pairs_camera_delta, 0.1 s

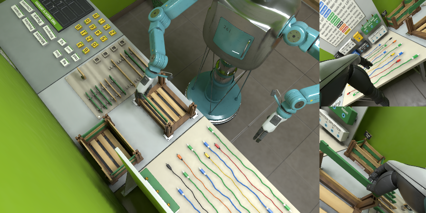R -81 -56 1434, -4 46 89, -75 58 -33, 1, tips 15 40 124, 24 56 125, 6 56 125. L 488 110 1317, 0 38 93, 64 -71 29, 96, tips 15 12 123, 21 -106 124, 4 -106 125. Base. Camera 1476, 0 -38 -92

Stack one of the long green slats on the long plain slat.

R: position x=+3 y=+7 z=+2 rotation rx=-0.3 ry=-0.1 rz=+0.0 grip=-1 thumb thumb_x=+2 thumb_y=+14 thumb_z=-5 index index_x=-1 index_y=-7 index_z=-3 middle middle_x=-1 middle_y=-7 middle_z=-3 | L: position x=+0 y=-1 z=+0
